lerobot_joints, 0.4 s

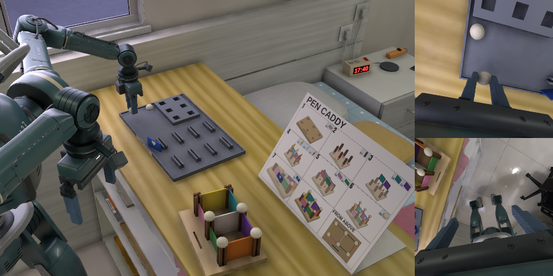R joints 125 20 -89 100 -55 97 -98, 351 -27 332, 0 0 -100, 0 -100 0, 110. L joints 72 139 -101 104 98 -65 15, 41 634 56, 0 1 -100, 80 -60 0, 26. Torso joints 408. Base. Camera 799 -563 980, -29 74 -60, 93 37 1
{"right_j1.pos": 124.8, "right_j2.pos": 20.5, "right_j3.pos": -89.0, "right_j4.pos": 100.1, "right_j5.pos": -55.4, "right_j6.pos": 96.7, "right_j7.pos": -98.0, "right_grip.pos": 100, "left_j1.pos": 72.3, "left_j2.pos": 138.9, "left_j3.pos": -100.9, "left_j4.pos": 103.6, "left_j5.pos": 98.3, "left_j6.pos": -64.9, "left_j7.pos": 15.1, "left_grip.pos": 24, "t1.pos": 408.5, "forward.pos": 0.0, "left.pos": 0.0, "turn_left.pos": 0.0}

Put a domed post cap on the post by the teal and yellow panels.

{"right_j1.pos": 124.7, "right_j2.pos": 20.5, "right_j3.pos": -89.0, "right_j4.pos": 100.2, "right_j5.pos": -55.5, "right_j6.pos": 96.6, "right_j7.pos": -97.9, "right_grip.pos": 100, "left_j1.pos": 68.7, "left_j2.pos": 132.8, "left_j3.pos": -91.6, "left_j4.pos": 114.4, "left_j5.pos": 96.4, "left_j6.pos": -68.2, "left_j7.pos": 31.2, "left_grip.pos": 0, "t1.pos": 409.0, "forward.pos": -0.1, "left.pos": 0.0, "turn_left.pos": 0.0}
